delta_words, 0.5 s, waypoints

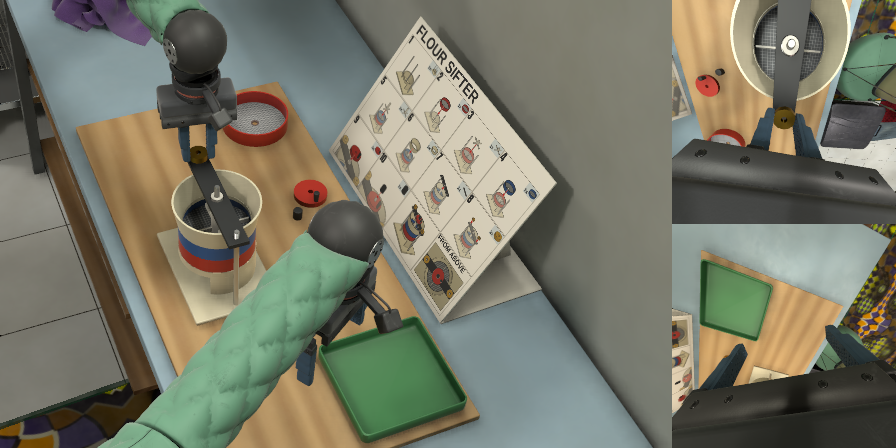R 81 1153 852, -1 100 0, -55 0 -84, 110. L -124 1172 1222, 0 100 0, -96 0 -27, 27. Base. Camera 1369, 6 73 68, 100 -7 0

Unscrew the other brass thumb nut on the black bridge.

R right 0 L right 0 ccw 2 open 11 B500500500
